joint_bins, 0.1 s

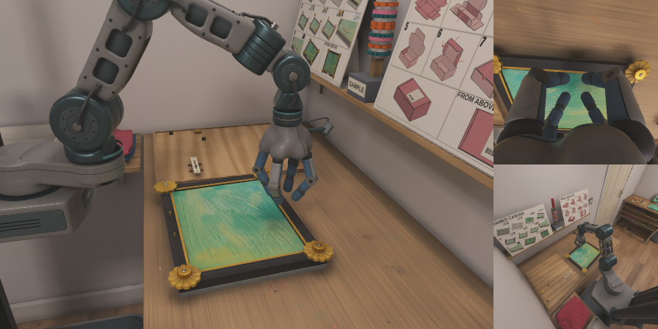R joints 22 -11 24 103 0 54 116, 596 -142 95, 0 0 -100, -62 -79 0, 36, tips 0 -28 157, 28 0 157, 0 28 157, -28 0 158. Torso joints 560. Base. Camera 341 -844 520, 21 87 -44, 97 -23 1

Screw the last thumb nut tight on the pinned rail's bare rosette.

124 122 124 134 128 126 116 57 128 128 128 128 128 128 128 128 128 128 128 128 128 128 128 128
